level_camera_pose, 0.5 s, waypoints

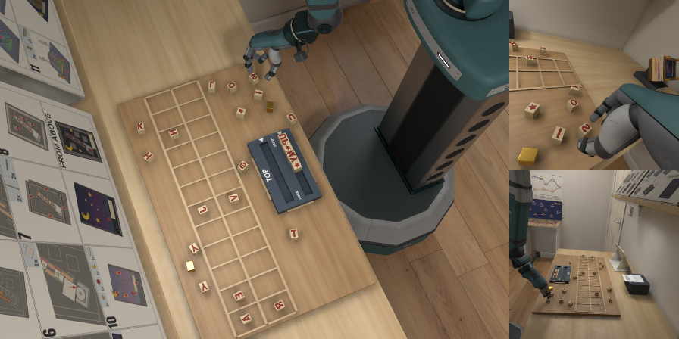R 37 1142 750, -15 95 -28, -89 0 46, 20, tips 15 23 124, 15 71 126, 6 44 74. Base. Camera 1206, 2 92 39, 100 -2 0
R509785438485595472411500546020t500500500i500500500m500500500 B500500500

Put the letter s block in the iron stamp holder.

R511786438454576455430501572020i500501500m500500499
